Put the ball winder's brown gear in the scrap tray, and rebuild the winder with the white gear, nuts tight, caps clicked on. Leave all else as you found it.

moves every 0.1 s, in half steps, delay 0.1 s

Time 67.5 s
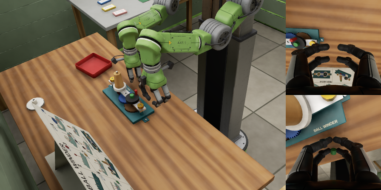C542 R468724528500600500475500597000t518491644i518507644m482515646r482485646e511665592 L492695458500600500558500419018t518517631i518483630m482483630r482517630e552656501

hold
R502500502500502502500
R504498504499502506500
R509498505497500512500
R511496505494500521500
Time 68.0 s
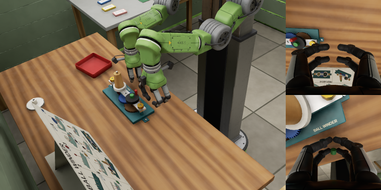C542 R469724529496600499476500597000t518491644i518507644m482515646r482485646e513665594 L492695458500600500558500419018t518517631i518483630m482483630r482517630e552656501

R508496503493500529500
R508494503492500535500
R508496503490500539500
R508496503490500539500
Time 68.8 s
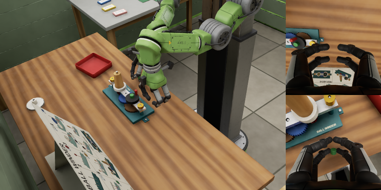C542 R470722529451587488476500597000t518491644i518507644m482515646r482485646e517667611 L492695458500600500558500419018t518517631i518483630m482483630r482517630e552656501

R510498503492500539500
R510498503492500539500
R510500503490500539500
R508502503490500539500
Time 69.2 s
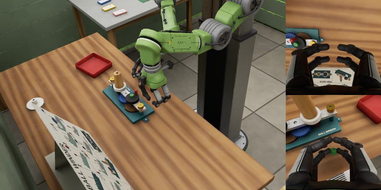C542 R471721529428567483476500597000t518491644i518507644m482515646r482485646e511668616 L492695458500600500558500419018t518517631i518483630m482483630r482517630e552656501

R508502503490500539500
R508500503492500537500
R508502503492500535500
R508508501493500527500
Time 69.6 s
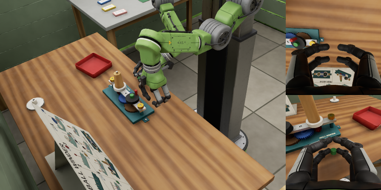C542 R472720530413544479476500597000t518491644i518507644m482515646r482485646e507670614 L492695458500600500558500419018t518517631i518483630m482483630r482517630e552656501

R506514501496500519500
R502518504
R502518502
R500514502500500500500
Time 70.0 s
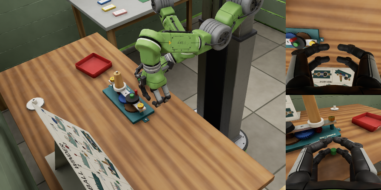C542 R473724530409536478476500597000t518491644i518507644m482515646r482485646e507672611 L492695458500600500558500419018t518517631i518483630m482483630r482517630e552656501

R502508500
hold
R502500502
Rt500496501i500505501m500496498r500504498
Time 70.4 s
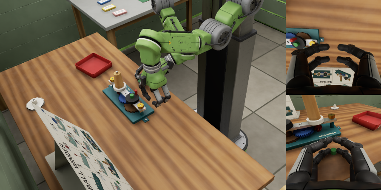C542 R473725530409536478476500597000t518491644i518507644m482515646r482485646e507672611 L492695458500600500558500419018t518517631i518483630m482483630r482517630e552656501

R500500502500498500500t500487503i500514503m500506500r500494500
Rt500482503i500520503m500512501r500488501
R500500502500500500500t500485502i500517502m500513501r500487501
hold
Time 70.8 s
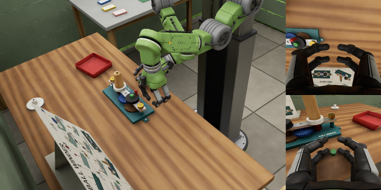C542 R473725530410536477475500597028t518477647i518521646m482522647r482478647e507672611 L492695458500600500558500419018t518517631i518483630m482483630r482517630e552656501

Rm500504500
Rr500499500
R502498502
R502496502
R502492502
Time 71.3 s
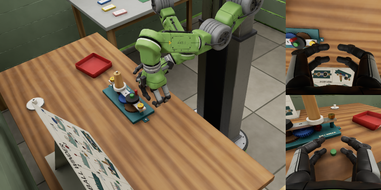C542 R473725530410536477476500597040t518472647i518528647m482528647r482472647e507672611 L492695458500600500558500419018t518517631i518483630m482483630r482517630e552656501

R502480502
R502468500
R500454500502500496500
R498444500503500490500
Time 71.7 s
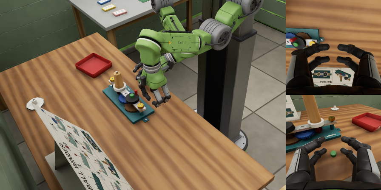C542 R473720530410537477476500597040t518472647i518528647m482528647r482472647e506671613 L492695458500600500558500419018t518517631i518483630m482483630r482517630e552656501

R496440500504502479500
R496444500507502471500
R494456501509500467500
R494470499508500465500
